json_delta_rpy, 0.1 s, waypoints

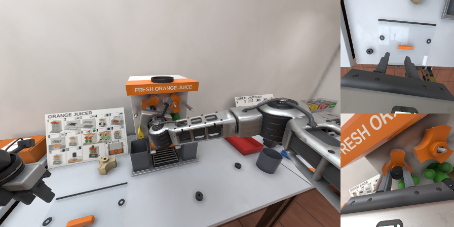R 609 29 344, 99 17 -1, 16 -95 -28, 29. L 354 341 193, 15 0 -99, 0 -100 0, 42. Base. Camera 132 -8 542, 90 -8 -42, -9 -100 0

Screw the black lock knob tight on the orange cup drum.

{"right": {"rotation": {"roll": 38.2, "pitch": 6.0, "yaw": 1.5}, "grip": 0.00}, "left": {"position": {"x": -0.6, "y": -1.1, "z": 0.5}, "rotation": {"roll": 0.4, "pitch": -0.1, "yaw": -0.2}}, "base": {"forward": 0.2, "left": -0.1, "turn_left": 0.0}}
